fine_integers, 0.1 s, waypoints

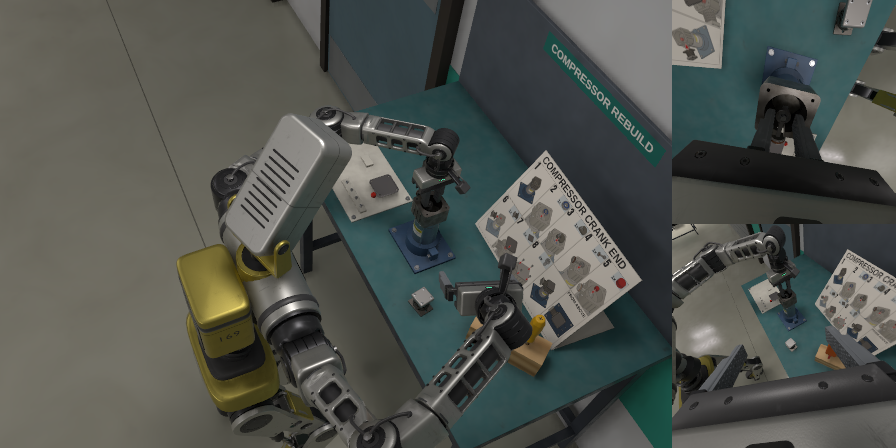R 393 -228 1252, 28 76 -59, 94 -34 0, 110. L 540 130 1001, 1 1 -100, -100 -1 -1, 26. Base. Camera -154 -715 2343, 26 52 -81, 91 -41 3
39344,-22815,125217,-19778,-13840,-10097,11000,53955,12953,100145,-22239,22010,-47,2586,0,0,0

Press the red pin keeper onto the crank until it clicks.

39374,-22803,125231,-19756,-13851,-10137,11000,53860,15188,103145,-20549,23611,-31,2586,-18,-1,2
